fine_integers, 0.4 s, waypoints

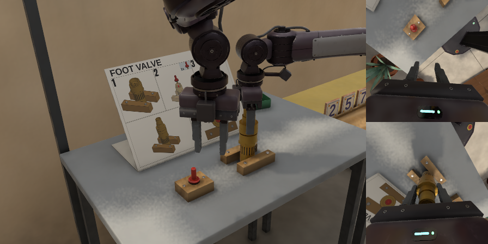R 401 -71 116, 0 0 -100, -48 88 0, 50. L 382 191 189, 0 0 -100, -96 -27 0, 40. Base. Camera 92 746 552, 48 -76 -44, -86 -52 -5
40094,-7084,11631,-7744,30427,-9,5012,38249,19077,18875,-25005,18995,8,4041,0,0,0

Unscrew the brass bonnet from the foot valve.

40091,-7054,11614,-20777,23554,9,4009,38255,19078,18831,-25054,19015,29,4041,23,-85,4
